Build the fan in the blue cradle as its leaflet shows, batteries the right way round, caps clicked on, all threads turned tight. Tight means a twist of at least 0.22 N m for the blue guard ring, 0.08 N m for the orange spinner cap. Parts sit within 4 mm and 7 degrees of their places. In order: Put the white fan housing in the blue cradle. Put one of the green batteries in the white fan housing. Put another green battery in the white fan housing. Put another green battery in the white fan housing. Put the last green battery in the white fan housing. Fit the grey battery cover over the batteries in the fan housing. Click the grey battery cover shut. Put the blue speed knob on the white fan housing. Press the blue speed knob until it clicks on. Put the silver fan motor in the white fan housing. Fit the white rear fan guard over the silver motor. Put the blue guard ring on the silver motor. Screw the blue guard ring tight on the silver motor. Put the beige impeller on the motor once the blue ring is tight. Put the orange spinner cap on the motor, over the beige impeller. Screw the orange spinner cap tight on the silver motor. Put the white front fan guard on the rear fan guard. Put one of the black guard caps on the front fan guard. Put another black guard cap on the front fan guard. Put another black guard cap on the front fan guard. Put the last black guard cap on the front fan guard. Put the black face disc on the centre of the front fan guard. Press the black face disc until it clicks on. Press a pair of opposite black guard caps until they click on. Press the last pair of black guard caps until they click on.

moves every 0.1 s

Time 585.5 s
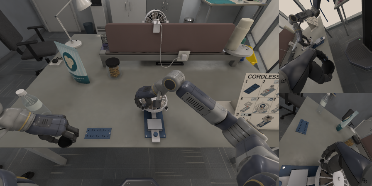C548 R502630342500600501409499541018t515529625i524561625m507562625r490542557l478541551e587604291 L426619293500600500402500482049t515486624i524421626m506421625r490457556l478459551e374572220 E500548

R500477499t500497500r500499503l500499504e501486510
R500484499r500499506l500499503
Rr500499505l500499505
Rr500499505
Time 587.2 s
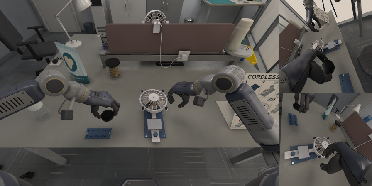C548 R542613332500600501429500570024t515527625i524566625m507566625r490540566l479539559e608603268 L465615320500600500405499468050t515486624i523421625m507421626r490457556l478459551e376563270 E500548

R548496489500512500500 L544502530501494500500e529493552
R548499488499512500500 L544503530501494499500e533493548
R547501488499512500500 L543504530501495499500e536494544
R547503488500512499500 L543504531501495500500
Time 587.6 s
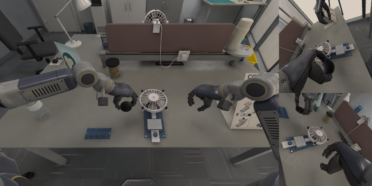C548 R563612327499600500443499582024t515527625i524566625m507566625r490540566l479539559e611605252 L484617333500600500408500461050t515486624i523421625m507421626r490457556l478459551e390559291 E500548

R544504489500511499500 L543504531501494500500
R537504491500509500500 L543504531501494500500
R527503493499507500500 L543504531501495500500e544501529
R518502494499505499500 L543504531501495500500e546499525
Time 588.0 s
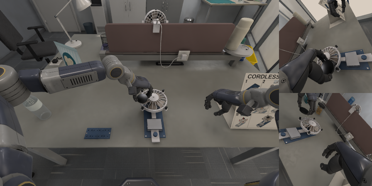C548 R579614324499600500455500590024t515527625i524566625m507566625r490540566l479539559e609609241 L503619347499600500411499454050t515486624i523421625m507421626r490457556l478459551e408560306 E500548

R510501496500503499500 L538505527501495500500e543504520
L529507521501496499500e532508513
L517509513501497499500e520507507
L505512506e509507503
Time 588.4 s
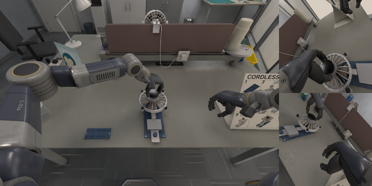C548 R582615323500600500458500591024t515527625i524566625m507566625r490540566l479539559e609609239 L516622356500600500414500449050t515486624i523421625m507421626r490457556l478459551e423562312 E500548

L500510501e503505501
hold
hold
hold
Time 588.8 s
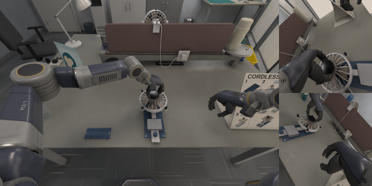C548 R582615323500600500458500591024t515527625i524566625m507566625r490540566l479539559e609609240 L517625357500600500414500448050t515486624i523421625m507421626r490457556l478459551e423563313 E500548

hold
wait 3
R498499499 L498499499
hold
R498499500 L498499499
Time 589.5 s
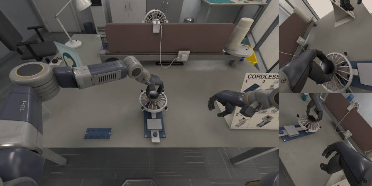C548 R582615323500600500458500591024t515527625i524566625m507566625r490540566l479539559e609609240 L517625357500600500414500448050t515486624i523421625m507421626r490457556l478459551e423563313 E500548

hold
R499499499
hold
L499502498
L499504496
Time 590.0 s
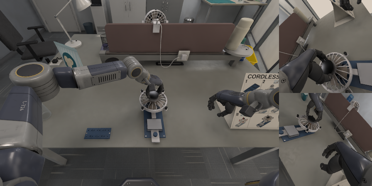C548 R582614323500600500458500591024t515527625i524566625m507566625r490540566l479539559e609609240 L516625357500600500414500448050t515486624i523421625m507421626r490457556l478459551e423563312 E500548

L499504497
L499502498
L499502499
L499502499
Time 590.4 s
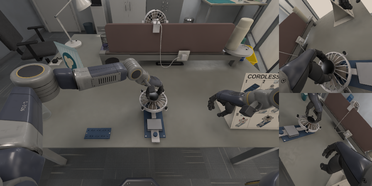C548 R582614323500600500458500591024t515527625i524566625m507566625r490540566l479539559e609609240 L516627356500600500414500448050t515486624i523421625m507421626r490457556l478459551e423564312 E500548

L499502499
L499502499
hold
Lt502486499i500508499m499507499
hold
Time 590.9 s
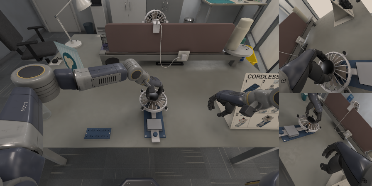C548 R582614323500600500458500591024t515527625i524566625m507566625r490540566l479539559e609609240 L517627356500600501414500448050t515486624i523421625m507421626r490457556l478459551e423564313 E500548

hold
L499499498t501484498
L499496498
L499493499
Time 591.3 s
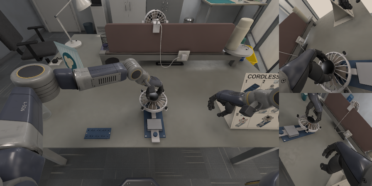C548 R582615323500600500458500591024t515527625i524566625m507566625r490540566l479539559e609609240 L516627356500600501414500448049t515486625i524422625m506422626r490457556l478459551e423564312 E500548

L499492499
L499495499
hold
hold
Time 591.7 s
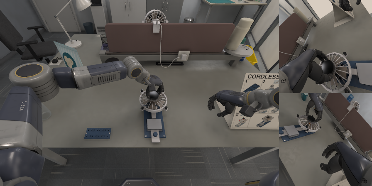C548 R582614323500600500458500591024t515527625i524566625m507566625r490540566l479539559e609609240 L516625356500600500414500448049t515486625i524422625m506422626r490457556l478459551e423563312 E500548

L499499499
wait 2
L500502499
L500504499
L500504499
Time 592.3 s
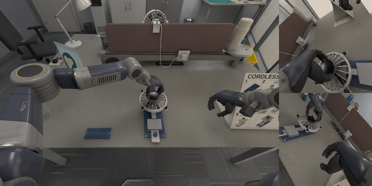C548 R582614323500600500458500591024t515527625i524566625m507566625r490540566l479539559e609609240 L517626356500600500414500448049t515486625i524422625m506422626r490457556l478459551e423564312 E500548

L499503499
L499502499
L499502499
L499502499
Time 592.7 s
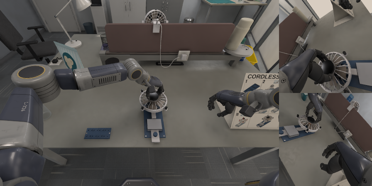C548 R582614323500600500458500591024t515527625i524566625m507566625r490540566l479539559e609609240 L517627356500600501414500448049t515486625i524422625m506422626r490457556l478459551e423564312 E500548

L499502499
hold
hold
L499499499
L499496498t500485498
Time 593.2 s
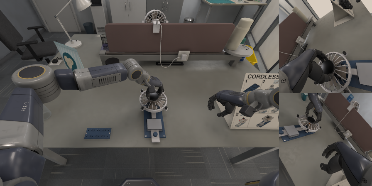C548 R582615323500600500458500591024t515527625i524566625m507566625r490540566l479539559e609609240 L517627356500600501414500448049t515486625i524422625m506422626r490457556l478459551e423564313 E500548

L499493498e499494500
L499492499
hold
hold
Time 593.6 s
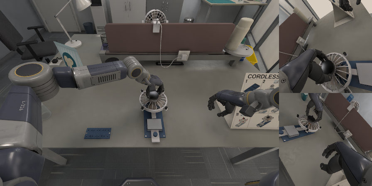C548 R582614323500600500458500591024t515527625i524566625m507566625r490540566l479539559e609609240 L517625356500600500414500448049t515486625i524422625m506422626r490457556l478459551e423562312 E500548

hold
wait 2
L500498500
L500498502
L500499503499500500500
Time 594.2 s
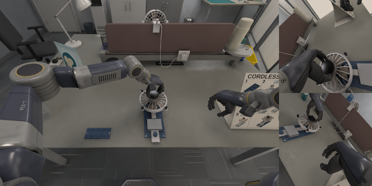C548 R582614323500600500458500591024t515527625i524566625m507566625r490540566l479539559e609609240 L517624357500600500414500448049t515486625i524422625m506422626r490457556l478459551e423562313 E500548

L500499502
hold
L499499500
hold
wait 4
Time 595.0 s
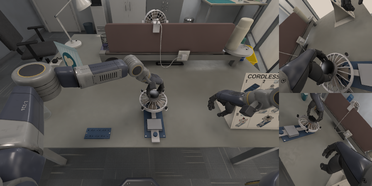C548 R582614323500600500458500591024t515527625i524566625m507566625r490540566l479539559e609609240 L517624358500600499414500448049t515486625i524422625m506422626r490457556l478459551e424563313 E500548

L499502496501500499500
L499505494
L499505495
L499503498
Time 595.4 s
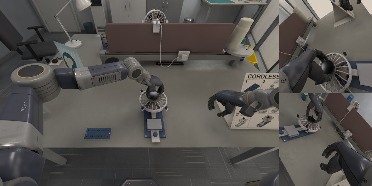C548 R582614323500600500458500591024t515527625i524566625m507566625r490540566l479539559e609609240 L517626356501600500414501448049t515486625i524422625m506422626r490457556l478459551e423564313 E500548

L499502499
L499502499t502485498i498508499
L500502499
L499502499
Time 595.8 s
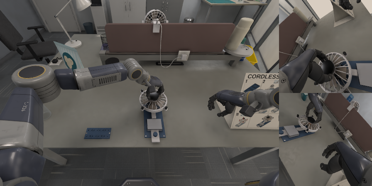C548 R582614323500600500458500591024t515527625i524566625m507566625r490540566l479539559e609609240 L517627357501600500414501448050t515486625i523422625m506422626r490457556l478459551e423564313 E500548

L499502499
hold
hold
hold
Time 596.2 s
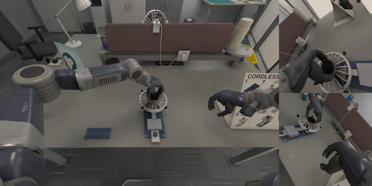C548 R582614323500600500458500591024t515527625i524566625m507566625r490540566l479539559e609609240 L517627357501600500414501448049t516486625i523422625m506422626r490457556l478459551e423565313 E500548

Lt500489499i499506499m501504499
Lt500496500i500502500m500501500
L499501499t500501500i500499500m500499500
Lt500502500i500498500m500498500
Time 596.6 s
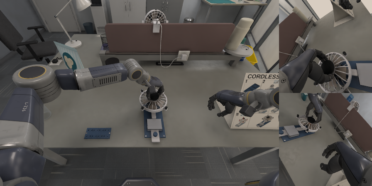C548 R582614323500600500458500591024t515527625i524566625m507566625r490540566l479539559e609609240 L517627357501600500414501448051t515487625i523421625m506422626r490457556l478459551e423565313 E500548

Lt500503500i500497500m500496500
Lt500504500i500496500m500495500
Lt500504500i500495500m500495500r500501502l500501502
Lt500502500r500502506l501502506
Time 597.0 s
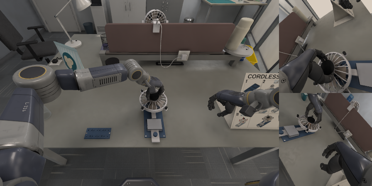C548 R582614323500600500458500591024t515527625i524566625m507566625r490540566l479539559e609609240 L517628356501600500414501448060t515491625i523417625m506416626r490457557l478459552e423565313 E500548

Lr500501504
Lr500501503l500501502
L499498499r500502503l500500502
L501491500r500502504
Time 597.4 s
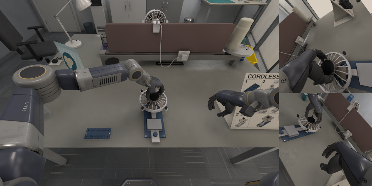C548 R582614323500600500458500591024t515527625i524566625m507566625r490540566l479539559e609609240 L517628356501600500414501448062t515492625i523415625m506415626r490459561l478461556e423565313 E500548

L504486502500500501500l501501502
L512489506r500500502l500500502e517494505
L518496510i501500500r500499501e524499506
L517503509r500499501l500500501e520504504
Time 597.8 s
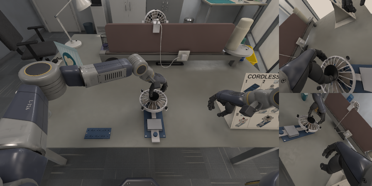C548 R582614323500600500458500591024t515527625i524566625m507566625r490540566l479539559e609609240 L522624359499600500414499448062t515492625i523415625m506415626r490461565l478461559e429563314 E500548

L511507506e513506502
L504506502
L500504499
L499505499t500499500
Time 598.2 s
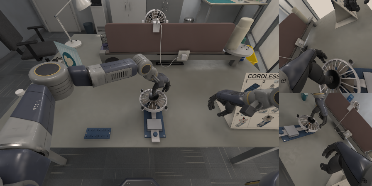C548 R582614323500600500458500591024t515527625i524566625m507566625r490540566l479539559e610608240 L525625361500600500414500448063t515493625i524415625m506415626r490460566l478461560e433564315 E500548

L499507499
L498509499t500498500
L498511499t500497500
R499500500 L498512499t500496500
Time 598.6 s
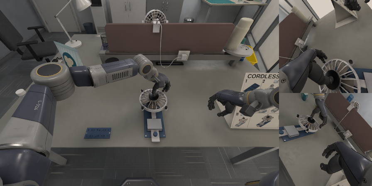C548 R582614323500600500458500591024t515527625i524566625m507566625r490540566l479539559e610608241 L526626362499600500414499448065t515495624i524415625m506415626r490460566l478461560e434564316 E500548

L497514498t500495500
L497514498t501494500
hold
Lt501494501
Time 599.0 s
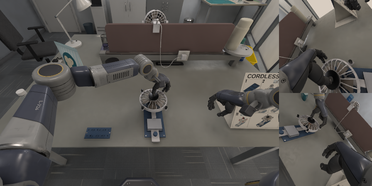C548 R582614324500600500458500591024t515527625i524566625m507566625r490540566l479539559e610609241 L526626362498600499414498448065t514494624i524415625m506415626r490460566l478461560e435565316 E500548

Lt502493501
L497512499
L497508499t502492501
L497503499t502492501
L498499499t502492501
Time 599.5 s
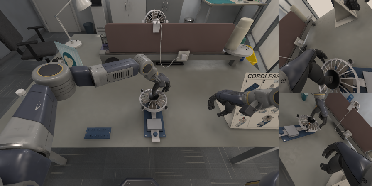C548 R582614323500600500458500591024t515527625i524566625m507566625r490540566l479539559e610608241 L525626362498600499414498448063t515493624i524415625m506415626r490460566l478461560e434564315 E500548

L499496499
L499490498
L499485498t500501500e497492500
L498484498t499505500e499490500
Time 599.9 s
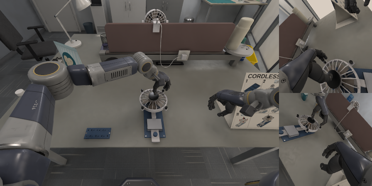C548 R582614323500600500458500591024t515527625i524566625m507566625r490540566l479539559e609608240 L525622361499600500414499448056t516486625i524415625m506415626r490460566l478461560e433563315 E500548

L498486499
L499492499
hold
hold
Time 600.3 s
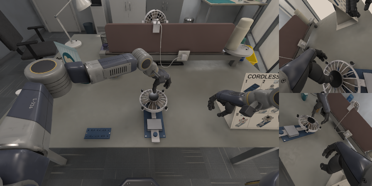C548 R582615323500600500458500591024t515527625i524566625m507566625r490540566l479539559e609609240 L525619361500600500414500448061t516491625i524415625m506415626r490460566l478461560e432561315 E500548

L485497510504495495500t499498500i500504500m500504500
L471495520508491491500t499490500i500511500m500511500
L464498523509489489500m500507500e462505490
L466502522509489488500i500505500m500505500e466506490
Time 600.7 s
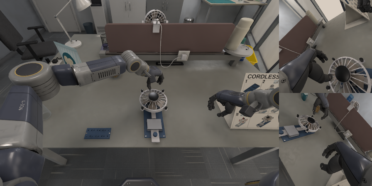C548 R582615323500600500458500591024t515527625i524566625m507566625r490540566l479539559e609609240 L516618369510599510421514440046t515484625i524424625m506423626r490460566l478461560e421562312 E500548

L472505519508491490500t500497499i500502500m500503500e473511489
L478506514506493492500t501497499i499503500m500504499e480514491
L485505509504495494500t500500499i500501500m500501500e486510493
L490504505502497496500
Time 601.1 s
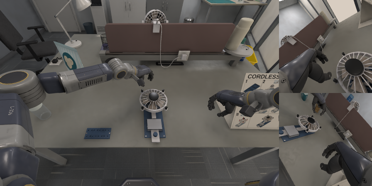C548 R582614323500600500458500591024t515527625i524566625m507566625r490540566l479539559e609609240 L507620376521596521431529434039t515480624i524427625m506426625r490460566l478461560e412566308 E500548

L494502502t500501500i500499500m500499500
L497500501501499500500
hold
L500499499500500500500
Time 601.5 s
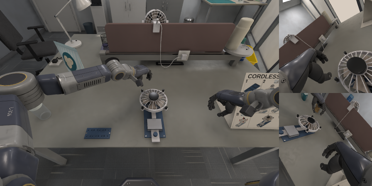C548 R582614323500600500458500591024t515527625i524566625m507566625r490540566l479539559e610608240 L506620377522595522433531433041t515481624i524426625m506425625r490460566l478461560e411567307 E500548

hold
hold
R481497506502497502500t500496500i500505500m500504500 L499502499
R463496514505493504500t500492500i500509500m500508500e497502517 L499505499
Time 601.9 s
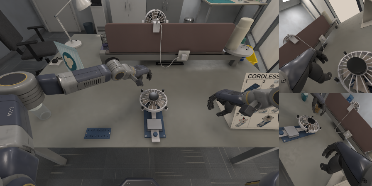C548 R579614324499600501456498590025t515527625i524566625m507567625r490540566l479539559e609609242 L506621377522595522433531433040t515481624i524426625m506425625r490460566l478461560e411567308 E500548

R456496517506492505500 L499505499
R457497517506492505500 L499504499
R457500516506492505500
R458503516506492504500 L500501498
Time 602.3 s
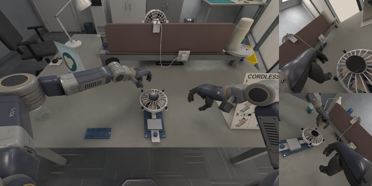C548 R560613332491599509446487583040t515519625i524575625m507574625r490540566l479539559e606611251 L506623377522595522433531433040t515481624i524426625m506425625r490460566l478461560e411569307 E500548

R458507516506492504500e489508517
R458510516507492504500e488509515
R459511516507492504500e485511513
R460512515507493504500e484511513
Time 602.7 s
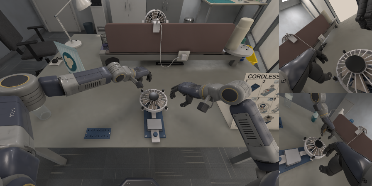C548 R543617339485598516438478575040t515519625i524575625m507574625r490540566l479539559e601615258 L506623377522595522433531433040t515481624i524426625m506425625r490460566l478461560e411569307 E500548

R465512513506494503500
R472510510505495503500
R483509506503497502500
R493508502502499501500
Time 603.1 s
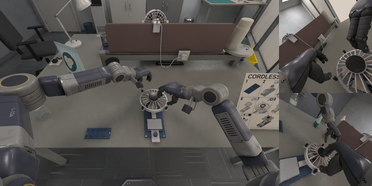C548 R529622345478595521433470568040t515519625i524575625m507574625r490540566l479539559e596618261 L506623377522595522433531433040t515481624i524426625m506425625r490460566l478461560e411569307 E500548

R498504500
R500501499
hold
hold
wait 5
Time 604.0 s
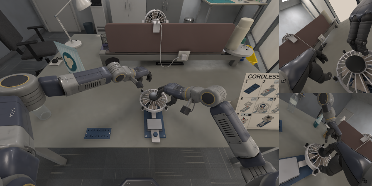C548 R529623345478595522433469567040t515519625i524575625m507574625r490540566l479539559e595619260 L506623377522595522433531433040t515481624i524426625m506425625r490460566l478461560e411569307 E500548

R501504498 L500504498
R502508498 L500508497
R501508499 L500509498
R500507499 L500507499
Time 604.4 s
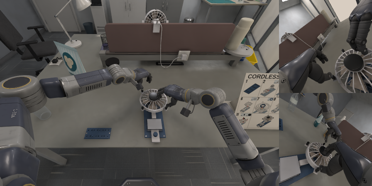C548 R529626345478595522433469567040t515519625i524575625m507574625r490540566l479539559e594621259 L506626376522595522433531433040t515481624i524426625m506425625r490460566l478461560e411571307 E500548

R500506499 L500506499
R500505499 L500505498
R500505499 L500504498
R500507499 L499506499
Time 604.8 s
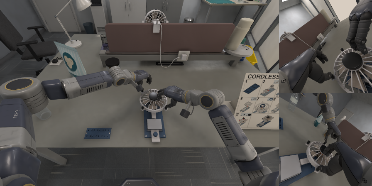C548 R529628345478595522433469567039t515521624i524575625m507574625r490540566l479539559e593622258 L506628377522595522433531433039t515480624i524426625m506425625r490460566l478461560e412572308 E500548

R499509500 L499508500
R499510500 L500509500
R499512501t499495501 L500511500t500504501
R499513502t500494501 L500512501t500505502
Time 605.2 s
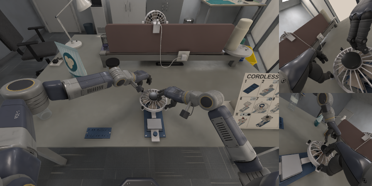C548 R530629346478595523433469567036t515524623i524575625m507574625r490540566l479539559e593622258 L506629377522595522433531433036t514477623i524426625m506425625r490460566l478461560e412573309 E500548

R500514502t500492502 L501513502t501506502
R501513503t500491502 L503513502t501508502
R500513504t499489502 L502513503t501509502e503503501
R498513506t499487502 L500513504t502510502
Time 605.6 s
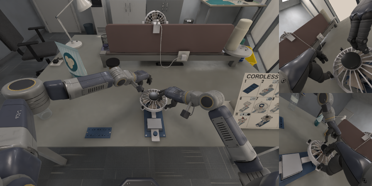C548 R530629346478595522433469567034t516526623i524575625m507574625r490540566l479539559e593622259 L506629378522595522433531433037t514477624i524426625m506425625r490460566l478461560e413573310 E500548

R496513505t498486502 L499514504
R495513504t498485502 L497514503t502510502
R495514503t498485502 L497514502t502510502
R496514501t498485502 L497514500t502511501
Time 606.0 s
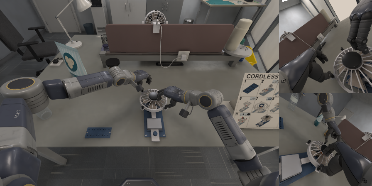C548 R529628347479595522433469568037t515522623i524575625m507574625r490540566l479539559e593622260 L506629378522595522433531433037t516477624i524426625m506425625r490460566l478461560e412572310 E500548

R498514500 L499514499t501512501
R499514500t500485502 L501514499t501514501
R501514500t501484502 L502513499t501515501
R502514501t501483502 L503513499t501516501
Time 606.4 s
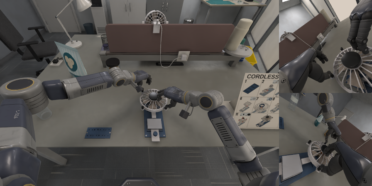C548 R530628346479595523433469567036t514524623i524575625m507574625r490540566l479539559e593623258 L506629377522595522433531433036t515476624i524426625m506425625r490460566l478461560e412573309 E500548

R500514503t502481502 L502513501t502517502
R499514504t501480502 L500513502t503517502
Rt501479502 L499514502t503517502
Lt503517501
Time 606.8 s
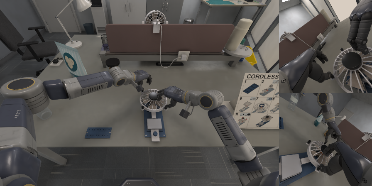C548 R530628346479595523433469567037t515523624i524575625m507574625r490540566l479539559e593622259 L506628378522595522433531433038t514478624i524426625m506425625r490460566l478461560e413573309 E500548

Rt501478501 Lt503517501
hold
R499513502t500477500 L499512500t503518501
R499502501e502498501 L499501500
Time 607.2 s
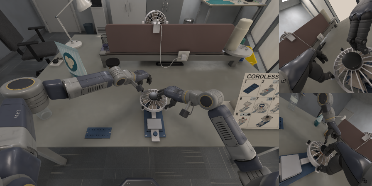C548 R529628346479595522433469567039t515521625i524575625m507574625r490540566l479539559e593622259 L506628378522595522433531433039t515479625i524426625m506425625r490460566l478461560e413572309 E500548

R500490503t500477500 L500489498
R500485514 L500483486t502515500e490489496
R499483525t500510500 L499482470t498493499
R499489537t500517500 L498491456t498487499
